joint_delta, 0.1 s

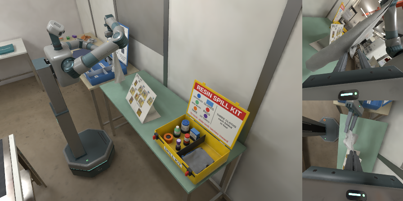R joints 119 26 -87 104 -64 98 -9, 519 -77 1367, 5 0 -100, 100 -2 5, 2. L joints 69 48 -89 110 -19 40 -39, 486 9 1163, -22 -97 -13, -58 2 82, 40. Torso joints 855. Base. Camera -177 -1665 2094, 43 65 -63, 81 -58 -4

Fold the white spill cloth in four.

R500500500500500500500498 L500500500500501500500460 B500500500
